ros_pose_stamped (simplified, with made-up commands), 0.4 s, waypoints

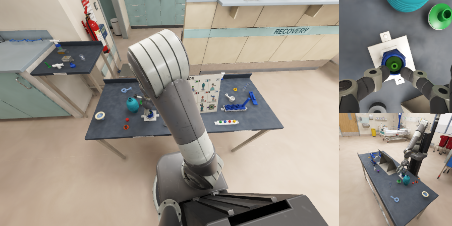R 533 182 88, 15 10 -98, 88 -48 9, 17, tips 0 -22 175, 30 103 173, 0 18 178, -30 101 173. Base. Camera 10 142 782, 55 -12 -82, -21 -98 0
pose: {position: {x: 0.5334, y: 0.1820, z: 0.0876}, orientation: {x: -0.854, y: -0.512, z: -0.092, w: 0.005}}
gripper: {position: 0.0171}
thumb: {thumb_x: 0.0000, thumb_y: -0.0219, thumb_z: 0.1749}
index: {index_x: 0.0303, index_y: 0.1034, index_z: 0.1732}
middle: {middle_x: 0.0000, middle_y: 0.0184, middle_z: 0.1776}
ring: {ring_x: -0.0303, ring_y: 0.1007, ring_z: 0.1734}
base: {forward: 0.0000, left: 0.0000, turn_left: 0.000}

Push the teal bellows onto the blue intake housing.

pose: {position: {x: 0.5311, y: 0.1811, z: 0.1011}, orientation: {x: -0.854, y: -0.512, z: -0.091, w: 0.005}}
gripper: {position: 0.0182}
thumb: {thumb_x: 0.0000, thumb_y: -0.0216, thumb_z: 0.1758}
index: {index_x: 0.0303, index_y: 0.1175, index_z: 0.1634}
middle: {middle_x: 0.0000, middle_y: 0.0194, middle_z: 0.1776}
ring: {ring_x: -0.0303, ring_y: 0.1217, ring_z: 0.1602}
base: {forward: 0.0000, left: 0.0000, turn_left: 0.001}
